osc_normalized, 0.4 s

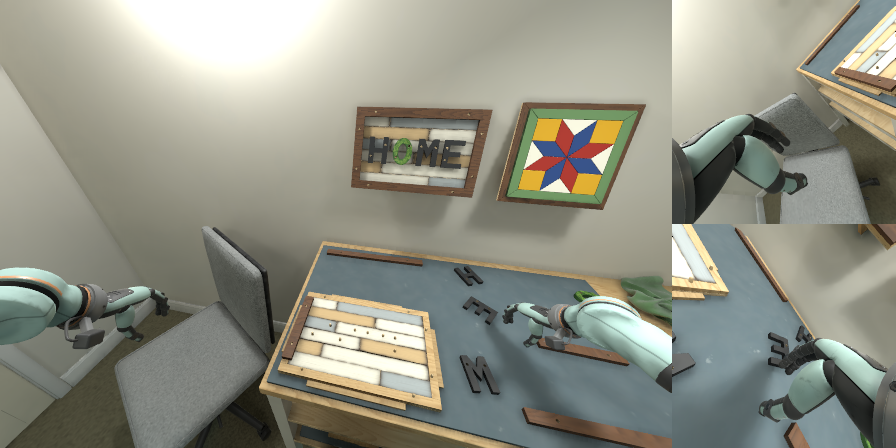R 477 -463 76, 0 0 -100, 99 11 0, 49, tips 12 8 104, 18 70 105, 4 70 105. L 412 369 208, 0 1 -100, -98 18 0, 41, tips 13 -12 105, 18 -66 105, 3 -66 106. Base. Head 0 27. Camera 135 0 621, 84 0 -54, 0 -100 0

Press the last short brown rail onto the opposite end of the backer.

[-0.059, -0.682, -0.003, -0.008, 0.001, -0.397, -0.22, 0.000, 0.000, 0.000, 0.000, 0.000, 0.000, 0.000, 0.000, 0.000, 0.000, 0.000, 0.000, 0.000, 0.000, 0.000, -0.04, 0.000, 0.000, 0.000, 0.000, 0.000, 0.000, 0.000, 0.000, 0.000, 0.000, 0.000, 0.000, 0.000, 0.000]
